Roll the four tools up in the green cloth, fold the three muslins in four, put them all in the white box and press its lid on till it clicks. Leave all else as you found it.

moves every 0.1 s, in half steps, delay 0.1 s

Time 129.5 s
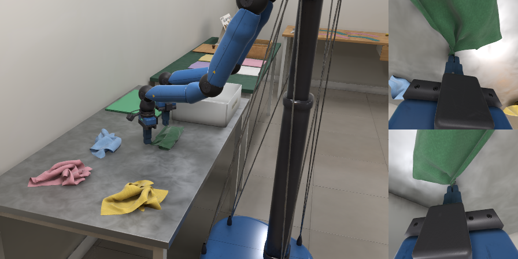C523 R474702739500600500412500452002e550620734 L457702681500600500548500412002e524620645

hold
hold
hold
R500500500
hold
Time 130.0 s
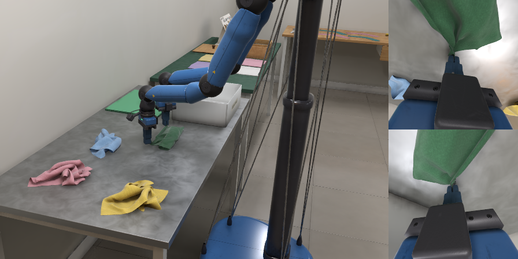C523 R474702739500600500412500452002e550620734 L457702681500600500548500412002e524620645

hold
hold
hold
hold
hold
hold
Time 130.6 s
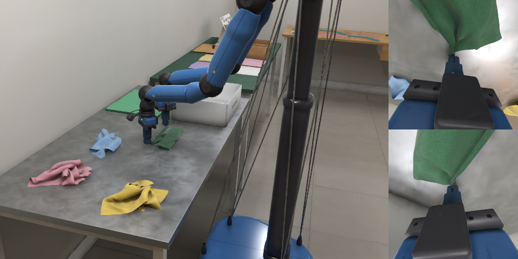C523 R473702739500600500412500452002e550620734 L457702681500600500548499412002e524620645

hold
hold
hold
hold
hold
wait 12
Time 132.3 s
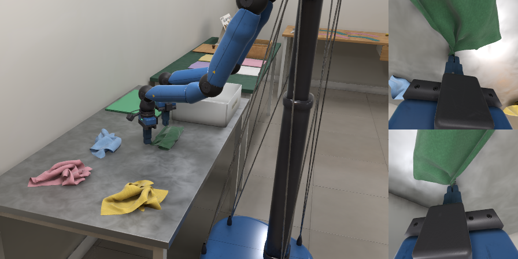C523 R473702739500600500412500452002e550620734 L457702681500600500548499412002e524620645

hold
hold
hold
hold
hold
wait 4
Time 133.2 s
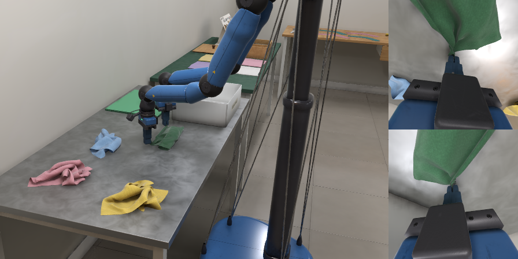C523 R473702739500600500412500452002e550620734 L457702681500600500548499412002e524620645

hold
hold
hold
hold
hold
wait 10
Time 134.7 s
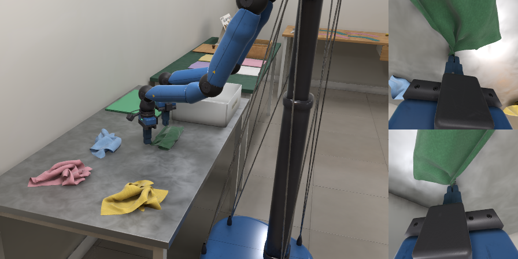C523 R473702739500600500412500452002e550620734 L457702681500600500548499412002e524620645

hold
hold
hold
hold
hold
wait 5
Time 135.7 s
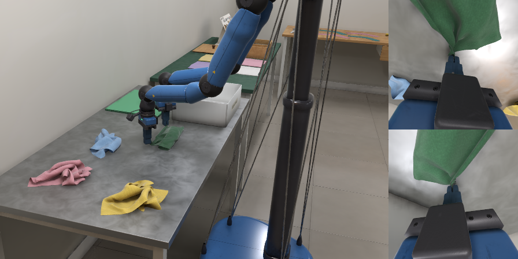C523 R473702739500600500412500452002e550620734 L457702681500600500548499412002e524620645

hold
hold
hold
hold
hold
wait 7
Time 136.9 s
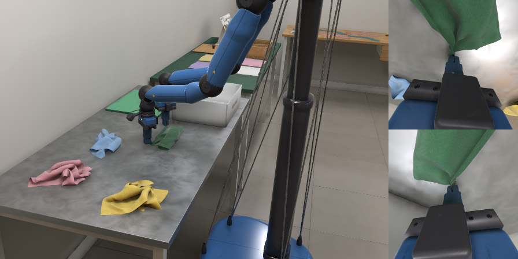C523 R473702739500600500412500452002e550620734 L457702681500600500548499412002e524620645

hold
hold
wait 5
R499500504 L496500495
R501502510 L493500492501500502500
R500502513 L493502490
